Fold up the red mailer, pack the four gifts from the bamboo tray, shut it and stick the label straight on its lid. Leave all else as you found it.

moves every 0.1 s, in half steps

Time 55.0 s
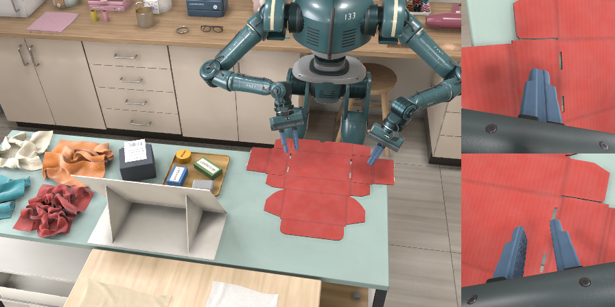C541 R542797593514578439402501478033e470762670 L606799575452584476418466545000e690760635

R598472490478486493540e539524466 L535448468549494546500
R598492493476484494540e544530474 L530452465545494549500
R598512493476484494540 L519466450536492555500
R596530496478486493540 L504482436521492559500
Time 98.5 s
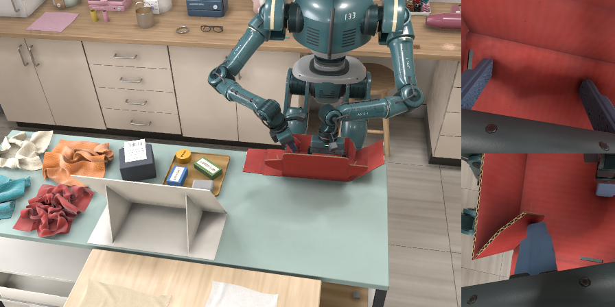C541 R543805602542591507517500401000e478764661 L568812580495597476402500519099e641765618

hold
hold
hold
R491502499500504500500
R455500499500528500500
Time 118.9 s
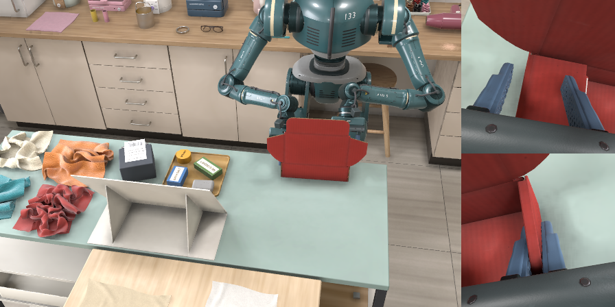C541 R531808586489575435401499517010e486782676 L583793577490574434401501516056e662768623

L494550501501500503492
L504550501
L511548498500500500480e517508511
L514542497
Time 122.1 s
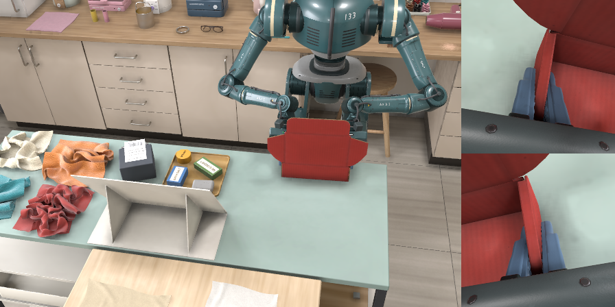C541 R531808586489575435401500516010e486782676 L587806577489574434401500516009e666772628

L494516501
L494524501
L494530501500500500507
L494532501
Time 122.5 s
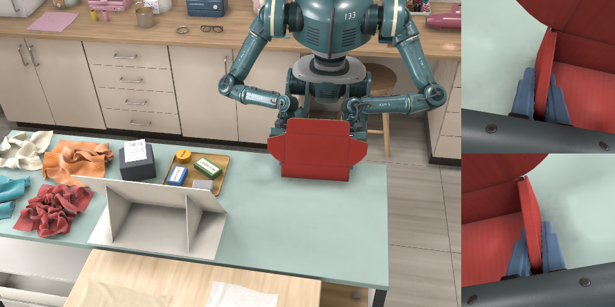C541 R531808586489575435401500517010e486782675 L587807577490574433401501516010e666773629

L494528501
L494528501
L494530501
L494530501
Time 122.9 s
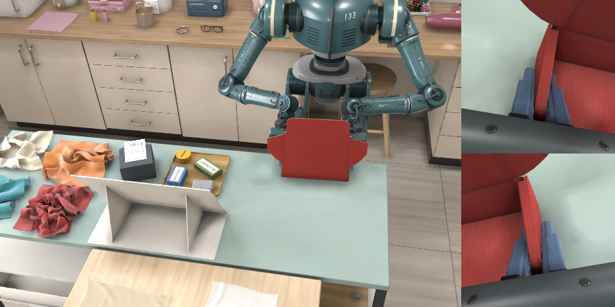C541 R531808586489575435401500517010e486782675 L587808577490574434401500516010e666773629

hold
hold
R498504496 L494514501
R497500491498498499500 L494502498
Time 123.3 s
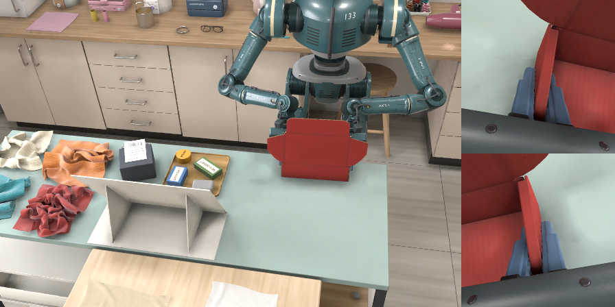C541 R531808586489575435401500516010e486782675 L587808577490574434401500516010e666773629

R492498476 L492498483e492492490
R490498460 L490498465e488488485
R493500452 L489500455e485488486
R493500452 L489500455
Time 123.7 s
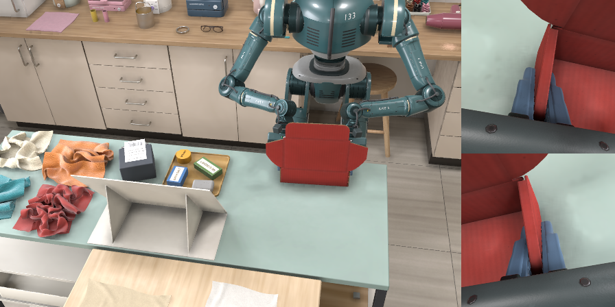C541 R529808578490575434401500515010e487781672 L585808569490575434401500515009e663771626

R493500452 L489500455
R492500454 L489500455
R492500454 L489500455
R493502457 L489502459
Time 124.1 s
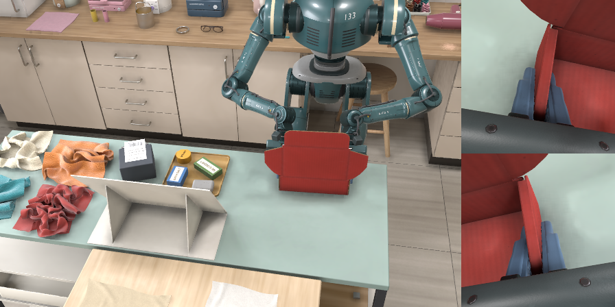C541 R528808568490575434401500515010e490779666 L584808559490574434401500515009e660770624

R497514472 L493514474
R499524490497500501510 L496524492500500500510
R501524498497500501505 L498524499497502501505
hold
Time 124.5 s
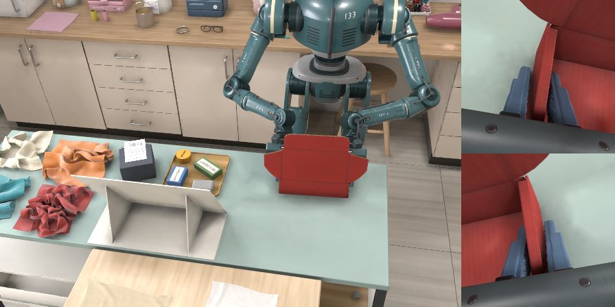C541 R528809566490575434401500515015e492778664 L583808557489575435401499516015e658769623

R500524500 L500524500
R498526499
R498532499 L501532498
R498540499 L501538498
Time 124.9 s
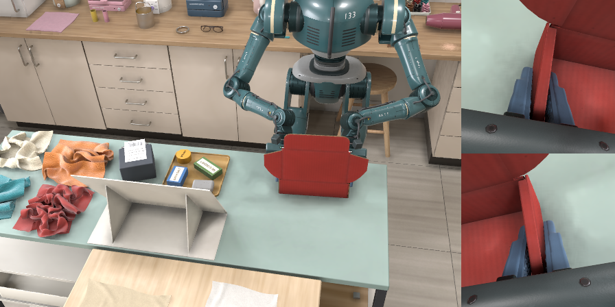C541 R528809566491575434401501515015e492779664 L583808557488575435401499517015e658769623

L503540499
R498540499
L503540499497498498500
hold
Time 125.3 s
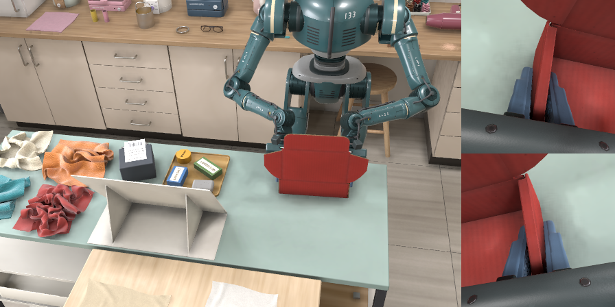C541 R528809566491576435401501515015e492779664 L583809557488576436401499517015e657770623

hold
R498536499 L503534499
R498522499e497504508 L504522498
R498506499496502502515 L502504497494498498516
R498490496 L502488497e507494497
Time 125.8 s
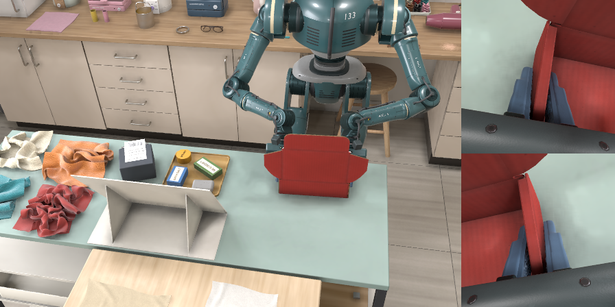C541 R528809566491576436401501515019e491778663 L583808558489577437401499517015e658769623

R498476496493502503500 L502476497
R498478499 L501478498
hold
L500498500
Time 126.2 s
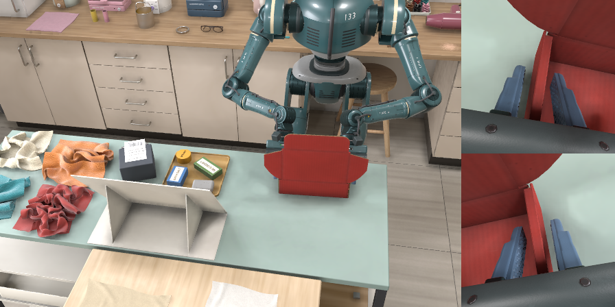C541 R528805566490575434401500515030e491778663 L583805557489575434401500516031e658768622

hold
hold
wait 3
L500502500
L500504500
